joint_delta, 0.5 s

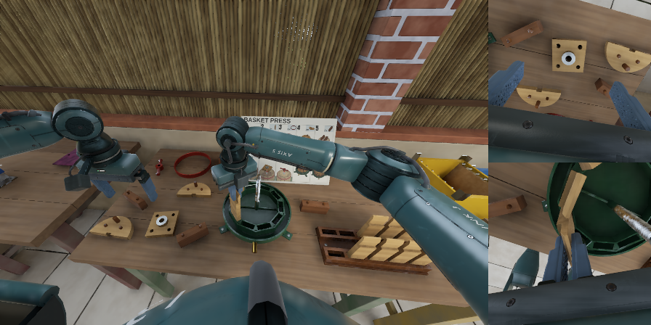R joints 79 4 -81 87 -101 97 46, 421 62 186, 0 1 -100, 58 -81 0, 7. L joints 114 77 -110 123 96 -90 45, 358 329 236, 0 0 -100, 0 100 0, 110. Torso joints 436. Base. Camera 114 8 574, 76 7 -64, 9 -100 0

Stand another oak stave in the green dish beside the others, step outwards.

R489502490499491491499493 B500500500
